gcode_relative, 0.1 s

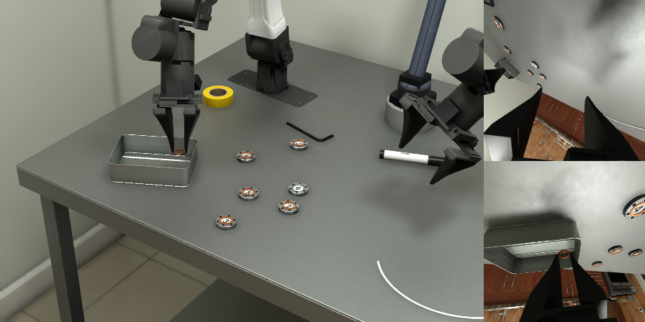R 417 -221 48, 37 30 -88, -64 77 -1, 20. L 262 163 98, 45 -45 -77, 21 89 -40, 75. Camera 1264 657 771, -64 -56 -53, -65 76 0

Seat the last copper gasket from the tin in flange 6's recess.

T1 G91 G1 X-4.4 Y15.3 Z7.8 A0.6 B-0.7 C0.6 S10.2
